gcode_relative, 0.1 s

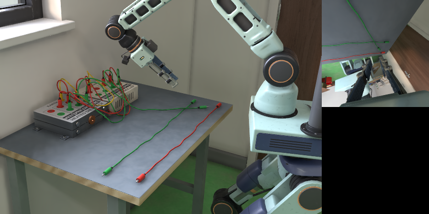R 389 -140 138, -69 -24 -69, 16 -97 18, 30. Base. Camera 200 1249 640, 15 -90 -40, -98 -18 3

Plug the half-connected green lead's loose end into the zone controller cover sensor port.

G91 G1 X-10.4 Y-6.9 Z-13.4 A0.4 B3.5 C1.8 S29.5
